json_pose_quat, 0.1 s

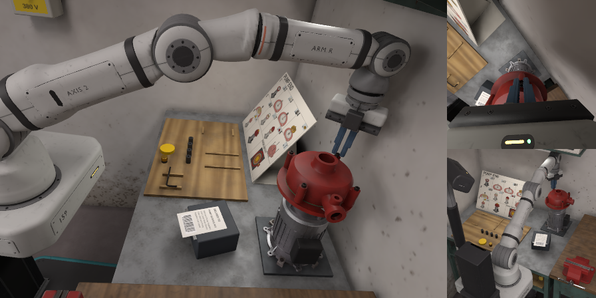R 785 113 293, -1 0 -100, 88 -47 -1, 8. Base. Camera 507 -429 637, 1 82 -58, 99 7 11
{"arm": {"position": [0.785, 0.113, 0.293], "rotation": [0.002, -0.858, -0.514, 0.002], "gripper": 0.008}, "base": [0.000, 0.000, 0.000]}

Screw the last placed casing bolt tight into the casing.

{"arm": {"position": [0.788, 0.110, 0.293], "rotation": [0.000, -0.961, -0.276, 0.002], "gripper": 0.000}}
